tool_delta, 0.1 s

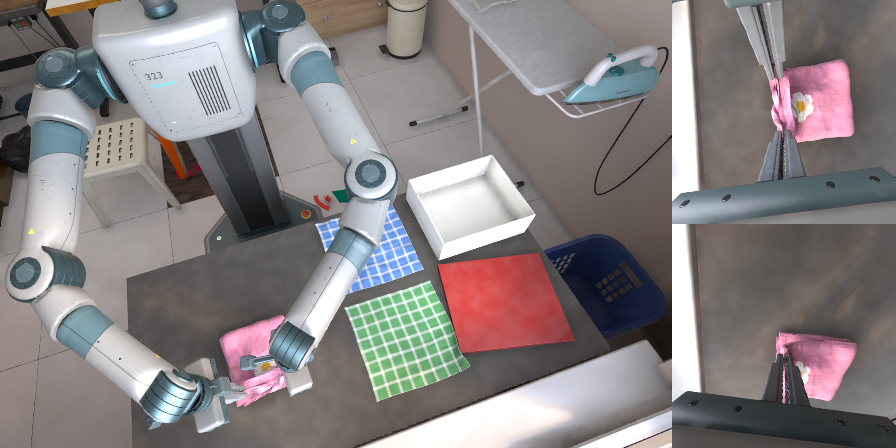R -287 965 158, 18 97 17, -38 -9 92, 5. L -175 967 201, -20 98 2, -37 -9 92, 4. Base. Camera 1048, -6 85 53, 100 7 0

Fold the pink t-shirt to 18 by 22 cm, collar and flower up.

R510487542499501500499 L492487542498500500499
